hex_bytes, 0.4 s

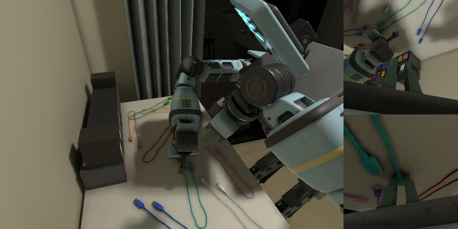R 23 637 621, -8 86 50, -99 0 -14, 16. L 85 341 396, -39 86 32, -63 1 -78, 14. Base. Camera 1433, -1 56 83, 100 2 0

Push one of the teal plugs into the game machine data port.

5978B66C87527F96C7EE0800800800800800800DE5800800800
